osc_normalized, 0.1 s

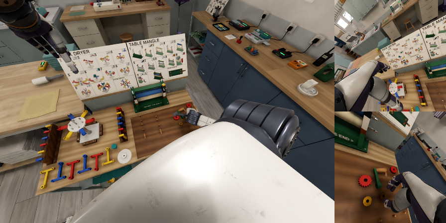R 328 -418 55, 0 0 -100, 64 -77 0, 28, tips 15 25 124, 23 68 125, 6 68 125, -10 40 66, -22 39 59. L 563 -5 568, 0 0 -100, -100 0 0, 96, tips 15 12 123, 21 -106 124, 4 -106 125, -13 -107 122, -28 -104 102. Base. Head -39 57. Camera 105 -44 783, 42 -34 -84, -63 -78 0

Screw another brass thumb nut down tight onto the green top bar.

[0.000, 0.000, -0.070, 0.000, 0.000, 0.000, 0.32, -0.001, -0.025, 0.000, 0.000, 0.025, 0.000, 0.000, 0.026, 0.000, 0.000, 0.000, 0.000, 0.000, 0.000, 0.000, 0.000, 0.000, 0.000, 0.000, 0.000, 0.000, -1.00, 0.000, 0.000, 0.000, 0.000, 0.000, 0.000, 0.000, 0.000, 0.000, 0.000, 0.000, 0.000, 0.000, 0.000, 0.000, 0.000, 0.000, 0.000, 0.000, 0.000]
